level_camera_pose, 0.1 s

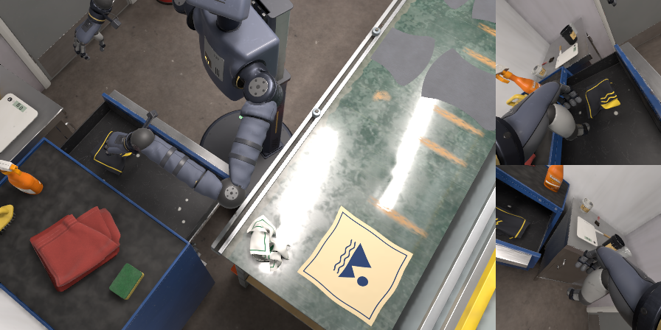R -599 1341 1018, -7 100 -5, -79 -8 -61, 46, tips 15 16 124, 21 77 125, 4 78 125, -12 78 122, -28 80 109. L -445 1368 629, -9 100 3, 93 9 -35, 47, tips 15 -16 124, 21 -78 125, 4 -78 125, -13 -78 121, -27 -81 110. Base. Camera 1581, -1 92 38, 100 2 0
R350835505493600495421492439046t500500500i500500500m500500500r500500500l500500500 L389842407491600503593509465047t500500500i500500500m500500500r500500500l500500500 B500500500

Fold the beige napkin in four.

R350835504493600495421492439047 Lr500501500 B504500531
